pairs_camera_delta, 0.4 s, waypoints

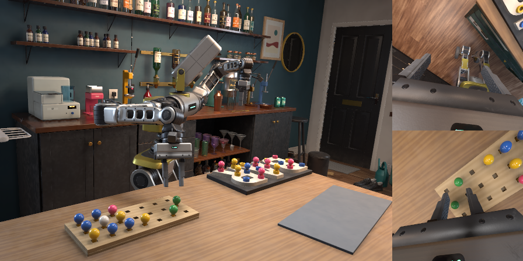R -69 161 999, 4 99 -14, -95 0 -30, 37. L 254 -153 1777, -6 98 20, -31 17 -93, 110. Base. Camera 473, 6 -98 -20

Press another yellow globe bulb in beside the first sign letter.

R: position x=-67 y=+27 z=-85 rotation rx=-2.4 ry=+15.1 rz=+2.0 | L: position x=+0 y=+0 z=+0
